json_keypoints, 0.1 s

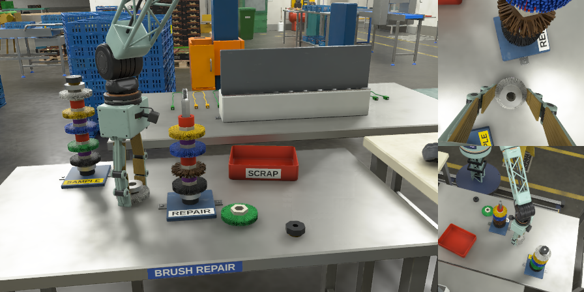R 837 591 27, 0 0 -100, -93 36 0, 86. Camera -149 468 505, 93 -10 -35, -12 -99 -2
{"arm": {"points": [837.1, 590.6, 147.1, 885.8, 571.3, 26.9, 787.3, 609.8, 27.3]}}

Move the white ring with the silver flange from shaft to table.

{"arm": {"points": [836.9, 590.4, 146.4, 897.9, 566.8, 26.2, 775.1, 614.5, 26.7]}}
